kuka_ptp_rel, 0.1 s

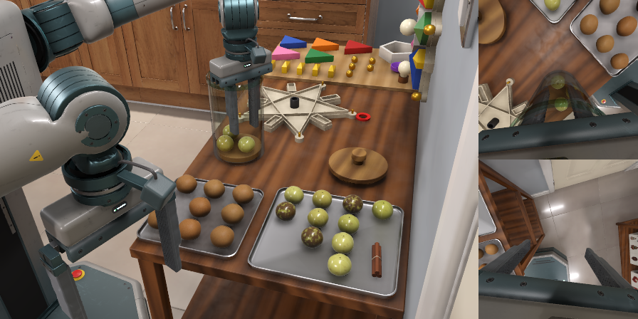R joints 101 41 -86 100 100 -99 76, 605 -220 166, 0 0 -100, -27 -96 0, 128. L joints 107 61 -102 122 98 -88 29, 498 325 90, 0 -1 -100, -51 -86 0, 42. Torso joints 580. Base. Camera 925 -511 636, -39 73 -56, 90 44 -5

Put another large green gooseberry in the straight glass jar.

L: PTP_REL {A1 1.75, A2 -0.36, A3 0.90, A4 -0.59, A5 2.05, A6 -2.13, A7 0.35}
